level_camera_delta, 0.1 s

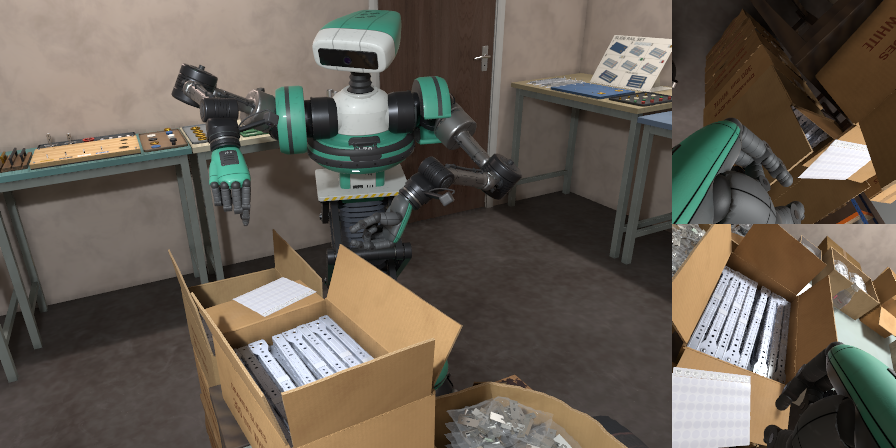R -205 416 1018, 1 100 -1, 26 -1 -97, 7, tips 15 31 125, 15 62 125, 6 44 74, -10 40 66, -22 39 59. L 17 500 1078, -95 1 -30, -1 -100 0, 7, tips 15 -31 124, 15 -62 125, 6 -44 75, -10 -40 66, -21 -39 59. Base. Camera 1483, -2 40 92, 100 5 0

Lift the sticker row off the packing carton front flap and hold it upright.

R500500500500500500501t500500500i500500500m500500499r500500500l500500499 L495512494502499495501t500500500i500499500m500500500r500500500l500500500 B500500500
